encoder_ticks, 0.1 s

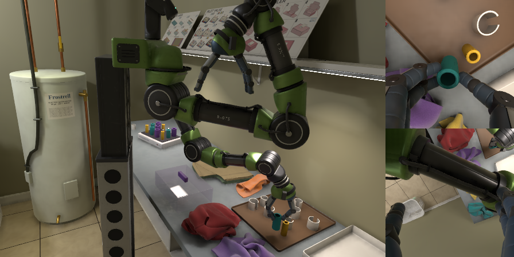R joints 29 79 128 20 115 -14, 233 -345 1479, 0 0 -100, 100 0 0, 126, tips 0 -75 146, 12 74 147, -12 74 147. L joints -48 34 71 -17 -69 -154, 533 -243 954, 0 0 -100, 92 -39 -1, 23, tips 0 20 144, 12 -20 146, -12 -20 146. Torso joints 674. Base. Camera 37 -1031 1590, 15 94 -32, 99 -15 5
2375,2949,3509,2275,3352,1887,126,0,-75,146,12,74,147,-12,74,147,1497,2435,2858,1852,1262,301,23,0,20,144,12,-20,146,-12,-20,146,674,0,0,2048

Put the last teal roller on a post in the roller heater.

2374,2950,3509,2274,3352,1888,126,0,-75,146,12,74,147,-12,74,147,1519,2398,3017,1859,1143,270,8,0,11,141,12,-13,144,-12,-12,144,674,0,0,2048
